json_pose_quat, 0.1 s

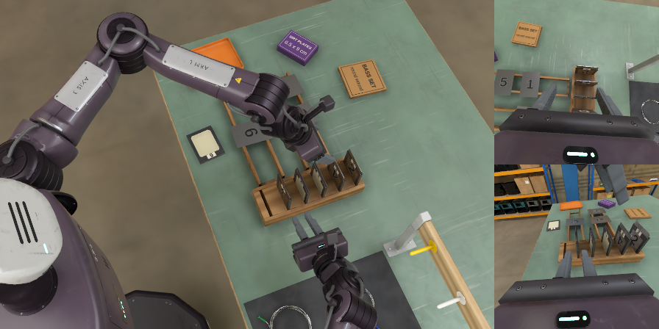R 546 36 131, 7 90 -42, 100 -7 0, 19. L 655 165 196, 54 -4 -84, -7 -100 1, 77. Camera 265 -274 1270, 18 39 -90, 91 -42 0
{"right": {"position": [0.546, 0.036, 0.131], "rotation": [0.365, -0.617, -0.575, -0.394], "gripper": 0.019}, "left": {"position": [0.655, 0.165, 0.196], "rotation": [0.012, 0.958, -0.033, 0.284], "gripper": 0.077}}

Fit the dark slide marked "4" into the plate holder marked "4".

{"right": {"position": [0.546, 0.032, 0.139], "rotation": [0.368, -0.616, -0.575, -0.393]}, "left": {"position": [0.649, 0.171, 0.200], "rotation": [0.009, 0.971, -0.034, 0.237]}}
